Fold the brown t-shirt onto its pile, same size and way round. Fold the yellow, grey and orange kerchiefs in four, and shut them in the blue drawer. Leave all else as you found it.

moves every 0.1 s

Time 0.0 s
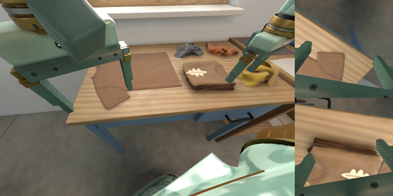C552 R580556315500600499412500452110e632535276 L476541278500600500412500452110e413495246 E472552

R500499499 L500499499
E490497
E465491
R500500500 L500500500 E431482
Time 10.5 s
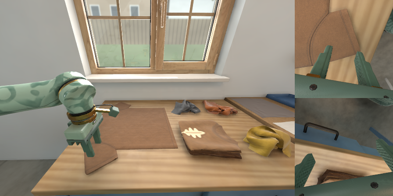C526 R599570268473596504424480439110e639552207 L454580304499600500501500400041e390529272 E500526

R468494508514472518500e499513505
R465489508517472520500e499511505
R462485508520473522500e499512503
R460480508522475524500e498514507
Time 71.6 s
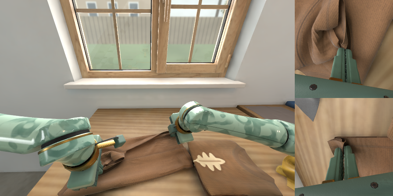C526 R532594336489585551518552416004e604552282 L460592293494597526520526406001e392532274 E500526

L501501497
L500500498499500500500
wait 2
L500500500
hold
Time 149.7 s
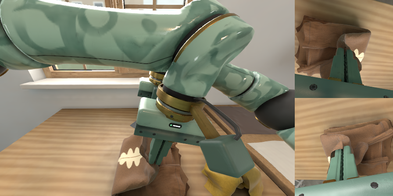C526 R503555318478598500598522500002e576532291 L503555280478598499402478500003e445499276 E500526

R512511499500500506500 L513512498501500506500
R512512500500500506500 L512513498500500505500
R511513500500500506500 L511514499500500505500
R510515499500500505500 L510515499500500505500
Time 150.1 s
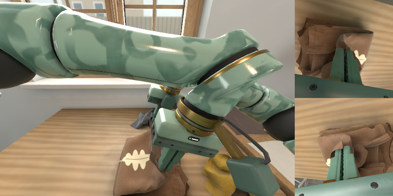C526 R509561318469595500595531500002e584540291 L509562280469595500405469500003e455501276 E500526

R510515499500500505500 L510515499500501505500
R509515499500500505500 L510516499500501505500
R508514500500500505500 L508516499500500505500
R506513500500500504500 L506513499500500504500
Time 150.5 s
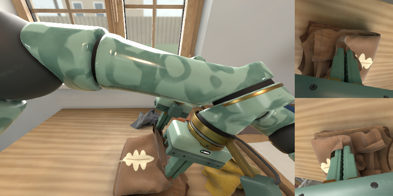C526 R513568318462593500593538500002e590549289 L513568280462593500407462500003e464504276 E500526

R504510499500500503500 L504510499500500503500
R503507499500500502500 L503507499
L501504499
R500501500500500501500
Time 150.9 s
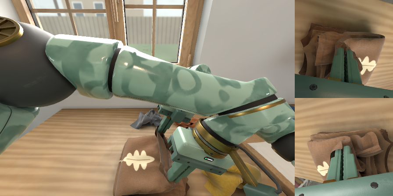C526 R515572318460592500592540500002e593553288 L515572280460591500409460500003e467506276 E500526

hold
hold
R500499499
L500499499500500501500
R501500499 L501500499
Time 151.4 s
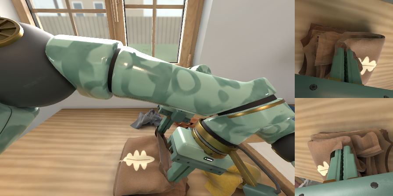C526 R515572318459591500591541500002e593553288 L515572280460592500408460500003e467506276 E500526

R502502499500500501500 L502502499501500502500
R503503500500500503500 L503504500501500503500
R505504500501500504500 L504505500500500503500
R506506500501500504500 L506506499500500504500
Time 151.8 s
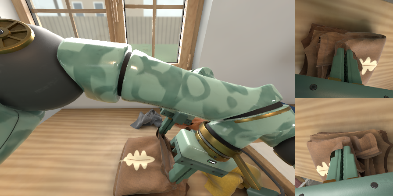C526 R516573318457590500590543500002e595556287 L516573280457590500410457500003e470507275 E500526

R506507499500500504500 L506507499500500504500
R505508499500500504500 L505508499500500505500
R505507500500500504500 L505508499500500504500
R504507499500500504500 L504507499501500504500e511512501
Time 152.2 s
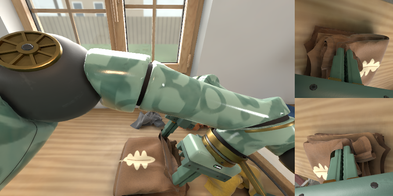C526 R518576318452588500588548500002e598561284 L518576280451587500413451500003e477510273 E500526

R503506499500500504500 L503506499500500503500e507515505
R502505500500500503500 L502505499500500503500e504517507
R501503500 L501503499e502518509
L501501499e500510505
